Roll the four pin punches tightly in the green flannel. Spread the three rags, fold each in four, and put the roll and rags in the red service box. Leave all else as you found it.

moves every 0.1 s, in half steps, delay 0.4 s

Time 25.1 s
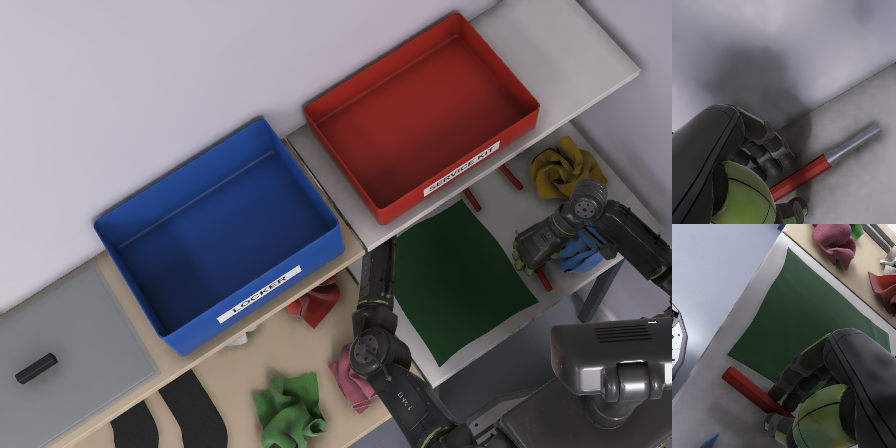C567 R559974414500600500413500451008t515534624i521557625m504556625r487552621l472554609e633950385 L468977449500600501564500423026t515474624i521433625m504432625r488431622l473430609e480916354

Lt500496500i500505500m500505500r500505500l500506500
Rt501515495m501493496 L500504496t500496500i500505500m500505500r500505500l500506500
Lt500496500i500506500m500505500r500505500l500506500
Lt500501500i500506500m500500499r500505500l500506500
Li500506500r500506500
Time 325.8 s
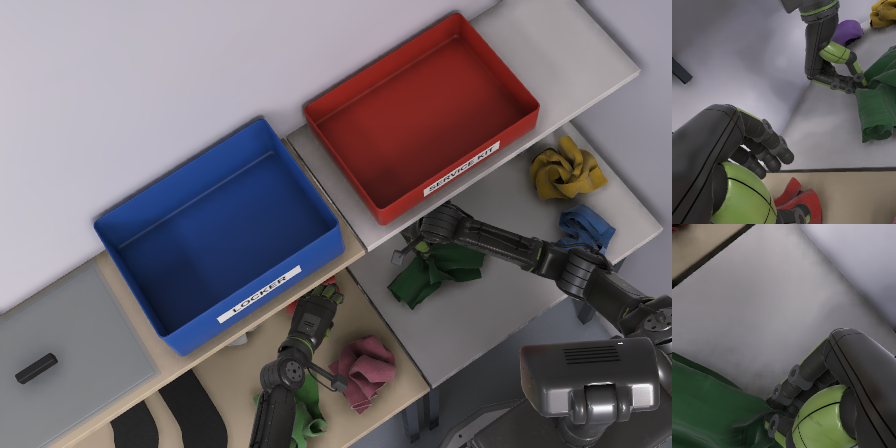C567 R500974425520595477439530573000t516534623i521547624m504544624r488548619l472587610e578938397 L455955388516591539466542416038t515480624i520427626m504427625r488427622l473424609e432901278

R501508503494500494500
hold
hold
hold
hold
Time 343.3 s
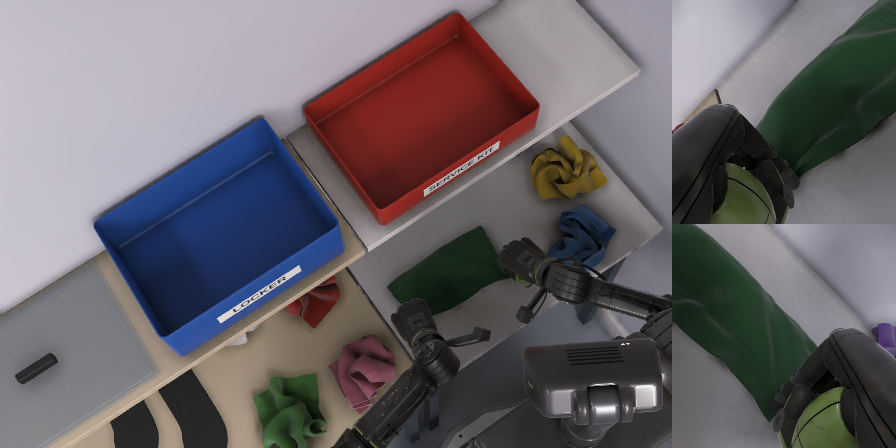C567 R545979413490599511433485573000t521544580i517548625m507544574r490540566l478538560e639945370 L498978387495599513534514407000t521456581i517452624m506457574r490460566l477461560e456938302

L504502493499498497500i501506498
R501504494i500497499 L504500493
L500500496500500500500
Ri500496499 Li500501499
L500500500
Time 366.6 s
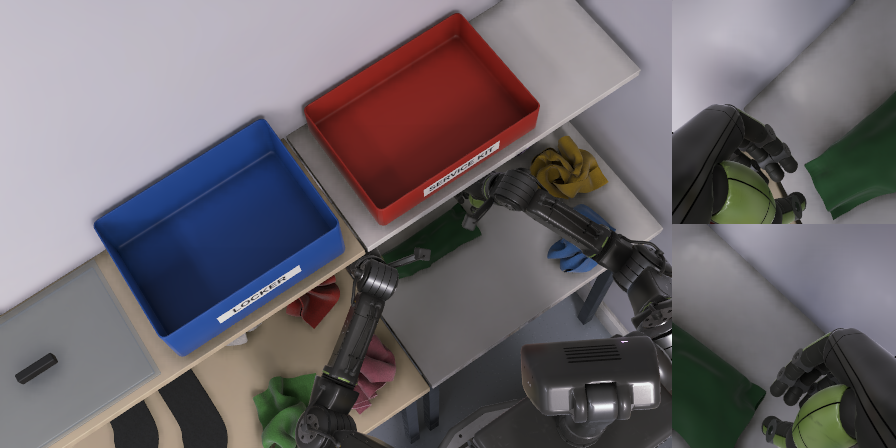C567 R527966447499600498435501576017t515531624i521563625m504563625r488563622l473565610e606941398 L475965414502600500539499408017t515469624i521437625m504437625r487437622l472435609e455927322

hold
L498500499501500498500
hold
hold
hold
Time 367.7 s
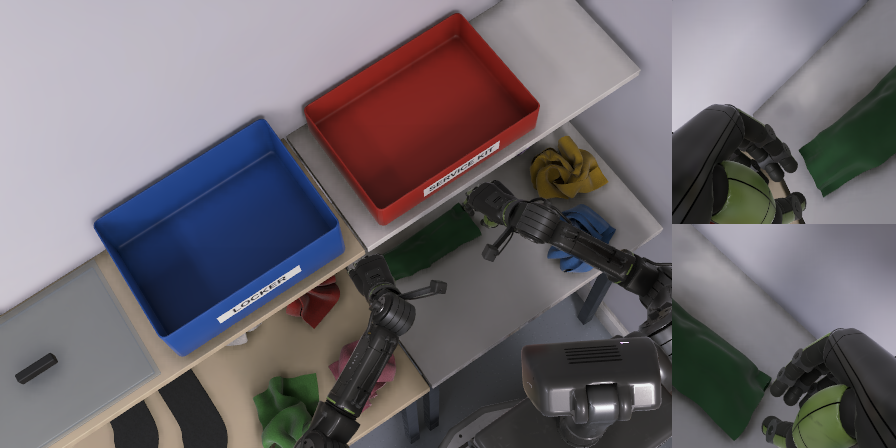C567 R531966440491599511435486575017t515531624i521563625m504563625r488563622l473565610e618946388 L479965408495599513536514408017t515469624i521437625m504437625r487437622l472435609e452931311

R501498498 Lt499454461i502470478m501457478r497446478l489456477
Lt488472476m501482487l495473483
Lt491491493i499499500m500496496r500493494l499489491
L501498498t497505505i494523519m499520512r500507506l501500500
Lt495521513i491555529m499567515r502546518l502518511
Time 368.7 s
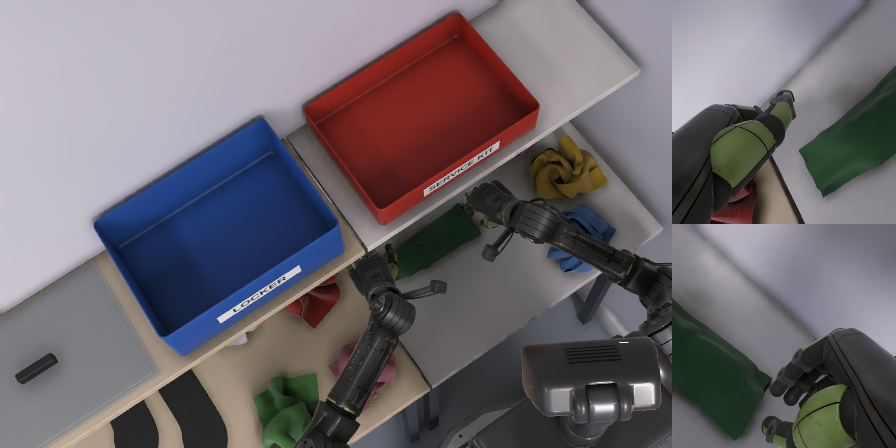C567 R531966440491599511435486575017t515531624i521563625m504563625r488563622l473565610e618946388 L479965408495599513536514408011t557405582i520381618m503378622r483374613l460385593e452931311

Lt496503498i500505499m500501495r500500494l501500495
Rt504502500i500504501m500501501 Lt498502499i500503499m500500496r500500495l500500498
Rt527513497i501526501m499513504r499505501l499501500
Rt545531485i503556491m499546504r498526503l497508500 Lt498502499
Rt546547469i504564480m500573489r496555495l492527496
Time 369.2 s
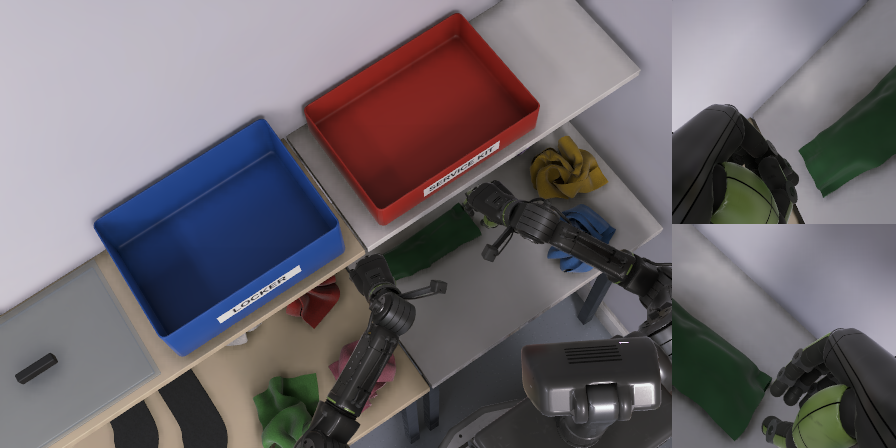C567 R531966440491599511435486575017t515531624i521563625m504563625r488563622l473565610e618946388 L479965408495599513536514408000t523454581i517450625m506457578r490460571l478461561e452931311

Rt522555458i504553472m501568479r496567481l488546484
Rt497547462i503527480r497555473l489543480
Rt488528477i501512489m500516488l495527483
Rt491510493i499500500m500503497l499510492
Rt497494506i493478518m499479512r500494505l500501499
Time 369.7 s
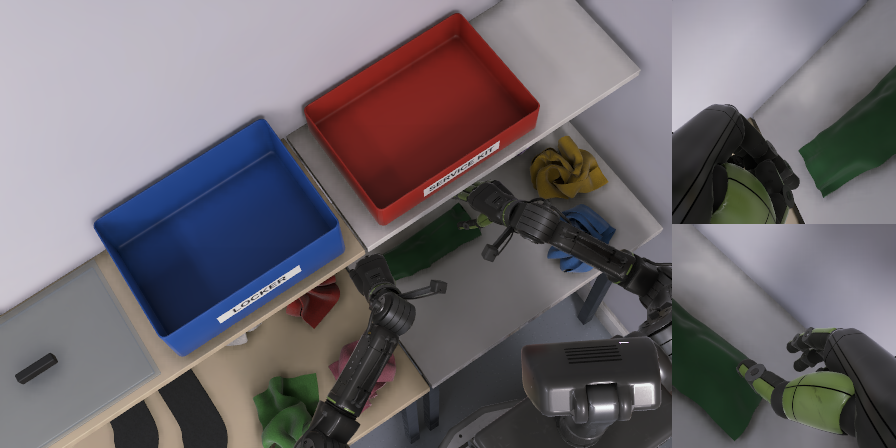C567 R531966440491599511435486575041t566566605i525623615m504621626r485603623l467582609e618946388 L479965408495599513536514408000t521456580i517452625m506456575r490460566l478461560e452931311

Rt494478513i491445529m499432515r502450522l502482511
Rt484465512i492419522m501404483r506408503l511439509
Rt472455502i497429508m503423455r507409463l517425481
Rt471461494m502463455r505446450l514443459
Rt481475493m501492478r502485466l509479462
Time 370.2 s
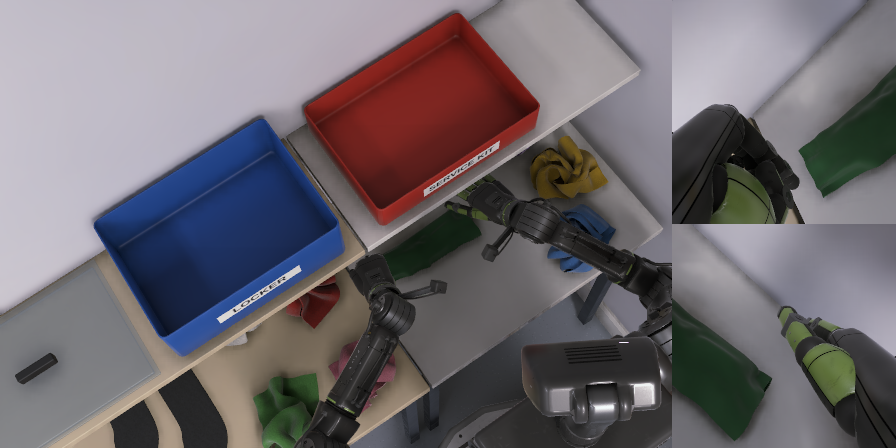C567 R531966440491599511435486575023t558601577i524636605m504642612r482643600l460618590e618946388 L479965408495599513536514408000t521456580i517452625m506456575r490460566l478461560e452931311

Rt489488498m500498493
Rt497497498i500497499m500500495r500500494l501500495
R497500496502496501500t497498498 L506498501500504500500
R495504493502490501500 L518502505502510501500
R493510487502484501500l500500499 L531506510502518501500
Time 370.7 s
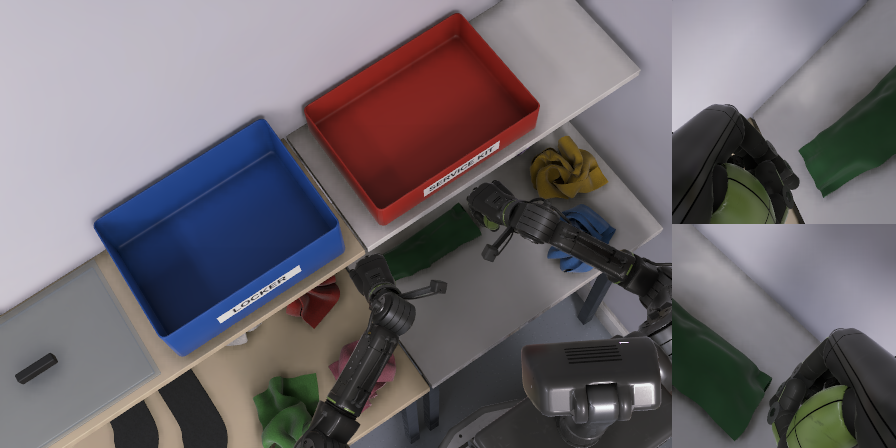C567 R531966440491599511435486575000t525547582i517550625m506544579r490540572l477539563e618946388 L479965408495599513536514408000t521456580i517452625m506456575r490460566l478461560e452931311

R489512482501478503500r500500499 L541510516502526501500
R487514482501476503500 L545512518503530502500
R488514484503480502500 L544514515504528500500
R491514488503486502500 L534514512503522499500
R494514490502490501500 L525512509502516501500
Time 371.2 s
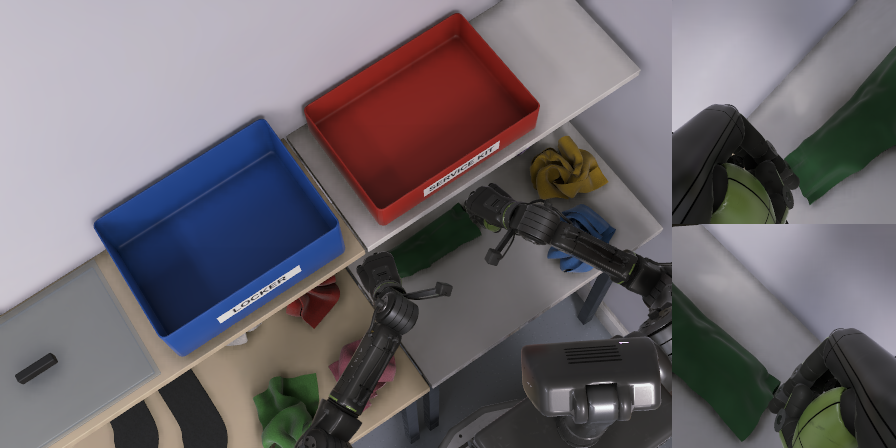C567 R529968438489599511429484569000t521544580i517548624m506544574r490540567l478539560e619945388 L483966410496599514526515405000t521456580i517452625m506456575r490460566l478461560e453931312

R495514493500494500500 L517512507502510501500
R496514495 L510514503501506498500
R497512496 L504516500
R499512497 L503516499500502500500
R499514497 L504514500e501498503
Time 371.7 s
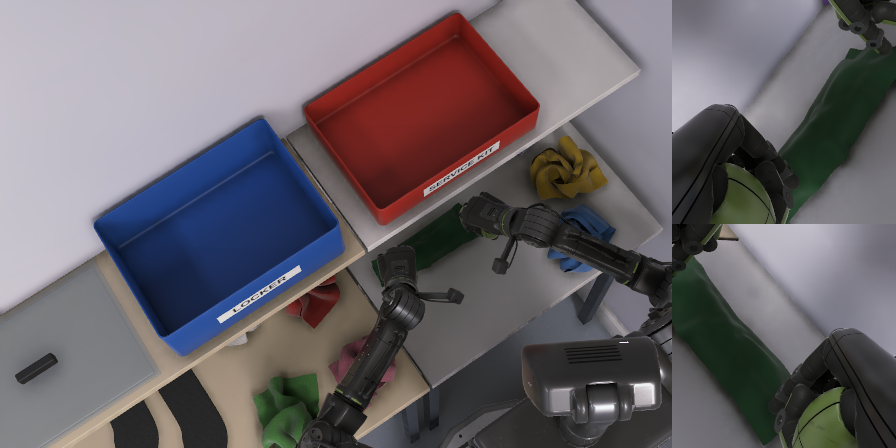C567 R527972435486598511420482557000t521544580i517548624m506544574r490540566l478539560e622944388 L493970414498599517506517402000t521456580i517452625m506456575r490460566l478461560e455932316

R497514496 L504514500500502500500
R497510496 L502512501
R499508497 L503510499500502500500
R501504498
hold
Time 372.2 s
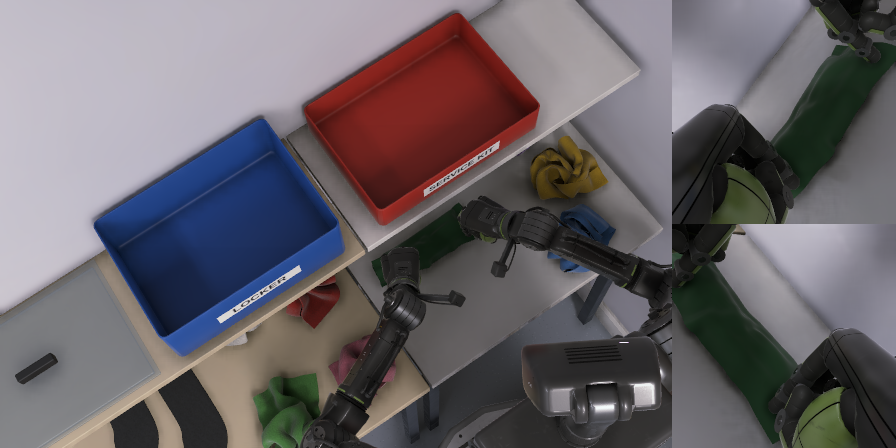C567 R526977434486598510419483557000t521544580i517548624m506544574r490540566l478539560e622945387 L494975415499599517502517402000t521456580i517452625m506456575r490460566l478461560e456933316

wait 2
L499500497
R500500500i500501500
L499502497
R499500497i500501500
R499502497i500499500 L499502497
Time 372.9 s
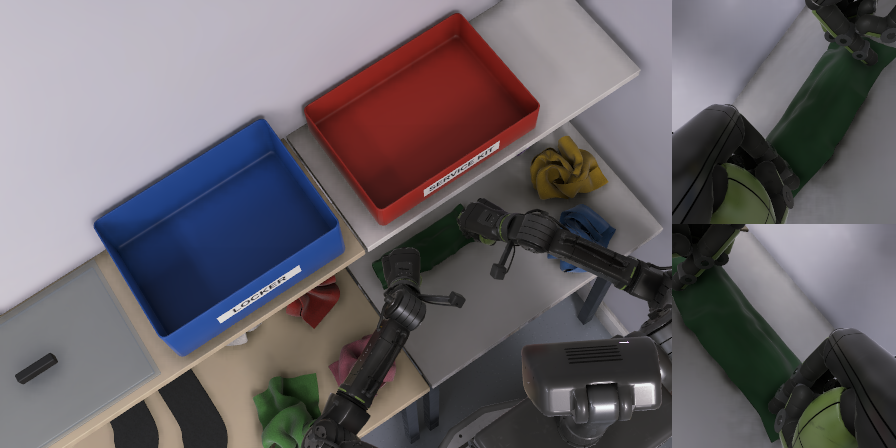C567 R526978434486598510419483557000t521544580i517547624m506544574r490540566l478539560e621946386 L495977415499599517501517401000t521456580i517452624m506456575r490460566l478461560e456933316

hold
Li500499500
Ri500502500
Ri500502500
Ri500501500 Li500501500
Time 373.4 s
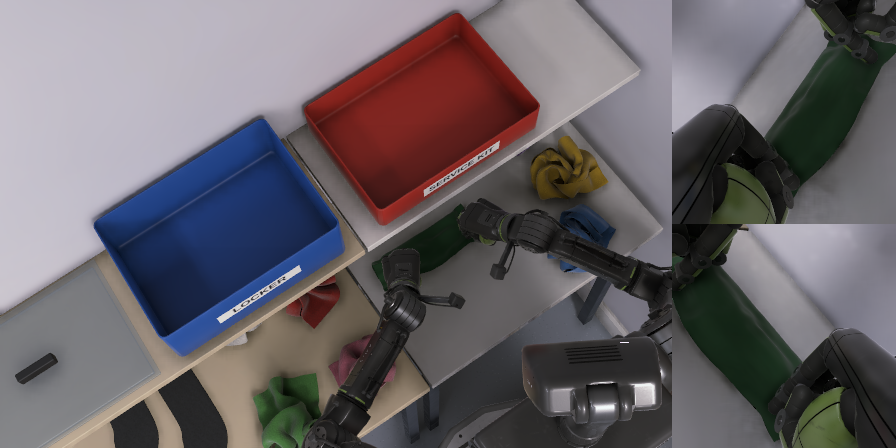C567 R526979434486598510419482557000t521544580i517547624m506544574r490540566l478539560e621946386 L495978415499599517501517401000t521456580i517453624m506456575r490460566l478461560e457933316

Ri500497499
Ri501496499 Li500501500
R501500498i501495498 L501500498i500498500
Ri501495498 L501502498
R501500498
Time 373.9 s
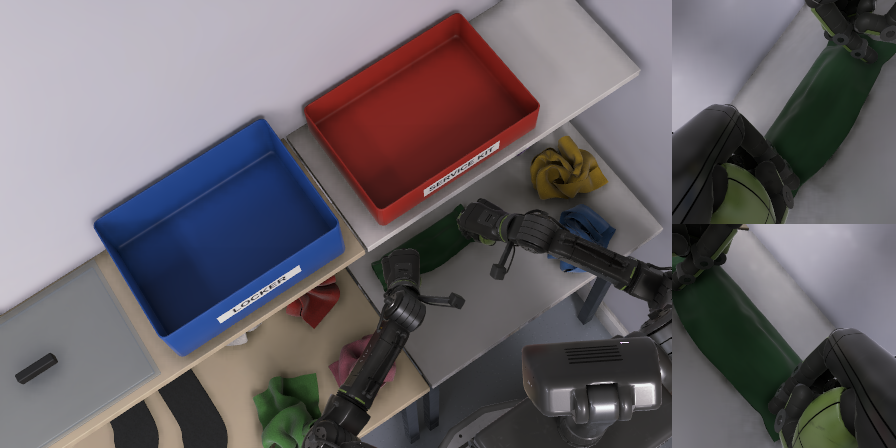C567 R526979434486598510419482557000t521544580i518547624m506544574r490540566l478539560e621946386 L495978415499599517501517401000t521456580i517453624m506456575r490460566l478461560e457933316

hold
hold
R502500497 L502500497i499496501
R504500493 L504500493
R505502491 L503502490
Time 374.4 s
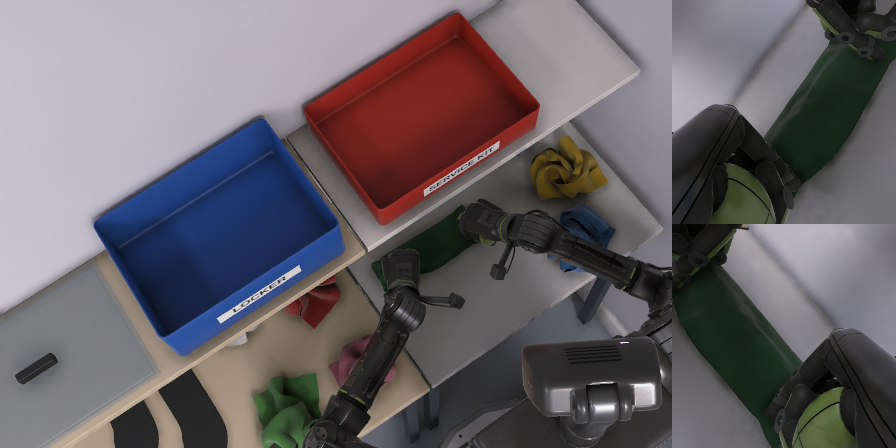C567 R526979434486598510419483557000t521544580i519540621m506544574r490540566l478539560e621946386 L495978415499599517501517402000t521456580i518454624m506456575r490460566l478461560e457933316

R505502491 L504502489i499495501
R506502490i500501500 L504502489i499496501
R506502490 L506502490
R505502491i499501501 L506502490i499496501
R505502491 L503504490
R506504490 L503504490
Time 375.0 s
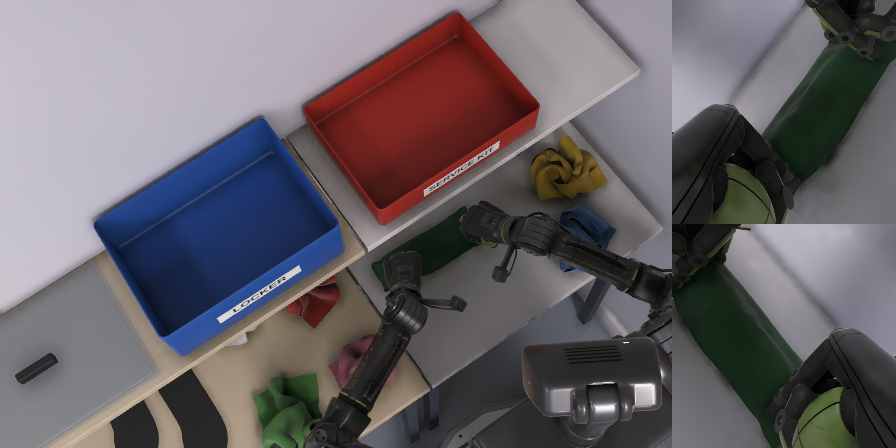C567 R527979433486598511419482557000t521544580i519540621m506544574r490540566l478539560e622946385 L495978414499598517501517402000t521456580i517454624m506456575r490460566l478461560e457934315

R506504490 L504504489i499495501
R505504491i500499499 L504504489
Ri500499499
hold
Ri500500499
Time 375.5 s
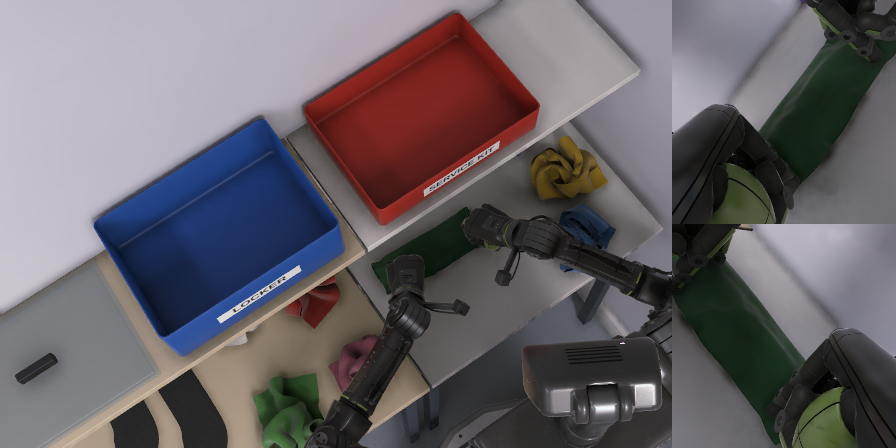C567 R528979431485598511420482557000t521544580i518544623m506544574r490540566l478539560e624946384 L497978412499598518501518402000t521456580i517453624m506456575r490460566l478461560e457934314

L499504497500500500500
hold
Ri499500500
Ri499501500 L500504496i499495502
R503502495498498499500i499502500 L502504492
Ri499503501 L503504490498498499500i499496501
R501502494i499503501 L503504490i500499500
R501502494i499504501 L504504489i500501500
R504502493 L504504489
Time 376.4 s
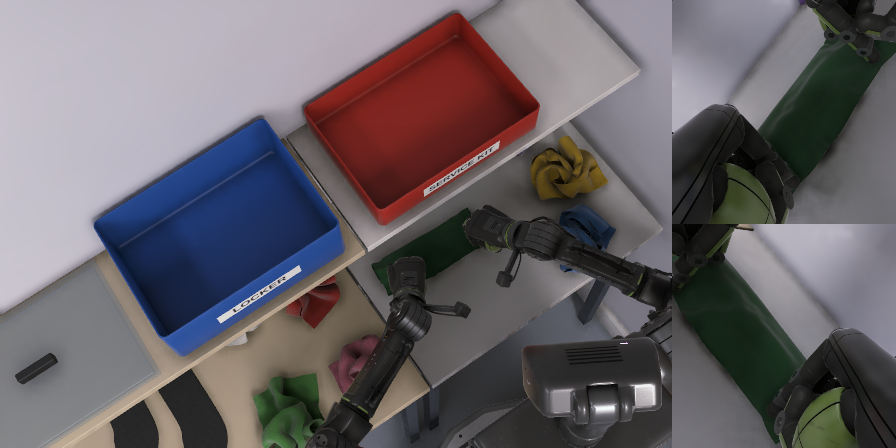C567 R529979431486598511420482557000t521543581i518544623m506544574r490540566l478539560e625946383 L497978411500598518501518402000t521456580i517451625m506456575r490460566l478461560e457935313

Ri498504501 L503504490i500503499
Ri498505501 Li501505499
Li501505498
Ri498505501 Li501505498
Li500503499
